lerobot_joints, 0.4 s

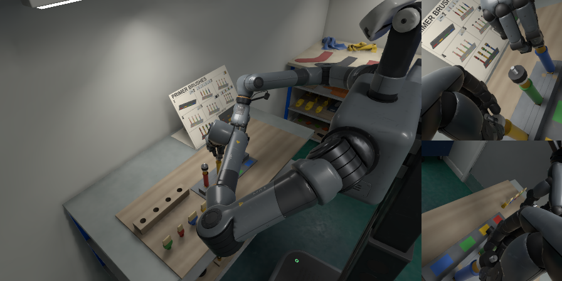R joints 46 56 -47 111 98 -71 -49, 493 -91 158, 1 -2 -100, -20 98 -2, 19, tips 16 30 123, 25 66 124, 6 65 124, -13 40 60. L joints 39 57 -56 125 44 -60 34, 513 64 152, 0 1 -100, -76 65 0, 11, tips 17 -33 123, 25 -62 124, 6 -60 124, -13 -41 62. Torso joints 751. Camera 38 711 875, 48 -61 -63, -81 -58 -6
{"right_j1.pos": 45.6, "right_j2.pos": 56.4, "right_j3.pos": -47.1, "right_j4.pos": 110.8, "right_j5.pos": 97.9, "right_j6.pos": -71.0, "right_j7.pos": -48.7, "right_grip.pos": 20, "right_thumb_x.pos": 15.7, "right_thumb_y.pos": 29.7, "right_thumb_z.pos": 122.9, "right_index_x.pos": 25.2, "right_index_y.pos": 65.6, "right_index_z.pos": 124.1, "right_middle_x.pos": 5.6, "right_middle_y.pos": 65.3, "right_middle_z.pos": 123.9, "right_ring_x.pos": -13.3, "right_ring_y.pos": 40.5, "right_ring_z.pos": 59.7, "left_j1.pos": 39.3, "left_j2.pos": 57.2, "left_j3.pos": -55.9, "left_j4.pos": 125.2, "left_j5.pos": 43.6, "left_j6.pos": -59.6, "left_j7.pos": 34.2, "left_grip.pos": 12, "left_thumb_x.pos": 17.3, "left_thumb_y.pos": -32.8, "left_thumb_z.pos": 123.0, "left_index_x.pos": 24.8, "left_index_y.pos": -61.5, "left_index_z.pos": 123.9, "left_middle_x.pos": 5.6, "left_middle_y.pos": -60.0, "left_middle_z.pos": 123.9, "left_ring_x.pos": -13.2, "left_ring_y.pos": -40.6, "left_ring_z.pos": 61.6, "t1.pos": 750.9}

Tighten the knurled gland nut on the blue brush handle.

{"right_j1.pos": 32.1, "right_j2.pos": 61.2, "right_j3.pos": -46.3, "right_j4.pos": 128.4, "right_j5.pos": 55.9, "right_j6.pos": -58.2, "right_j7.pos": 14.3, "right_grip.pos": 4, "right_thumb_x.pos": 17.9, "right_thumb_y.pos": 41.0, "right_thumb_z.pos": 120.7, "right_index_x.pos": 25.2, "right_index_y.pos": 60.7, "right_index_z.pos": 123.1, "right_middle_x.pos": 5.6, "right_middle_y.pos": 60.7, "right_middle_z.pos": 122.4, "right_ring_x.pos": -13.3, "right_ring_y.pos": 41.5, "right_ring_z.pos": 57.0, "left_j1.pos": 49.8, "left_j2.pos": 58.3, "left_j3.pos": -56.0, "left_j4.pos": 113.1, "left_j5.pos": 89.5, "left_j6.pos": -56.3, "left_j7.pos": -27.6, "left_grip.pos": 0, "left_thumb_x.pos": 17.2, "left_thumb_y.pos": -36.7, "left_thumb_z.pos": 122.0, "left_index_x.pos": 24.9, "left_index_y.pos": -59.5, "left_index_z.pos": 123.3, "left_middle_x.pos": 5.6, "left_middle_y.pos": -57.6, "left_middle_z.pos": 123.1, "left_ring_x.pos": -13.2, "left_ring_y.pos": -41.6, "left_ring_z.pos": 60.7, "t1.pos": 750.3}
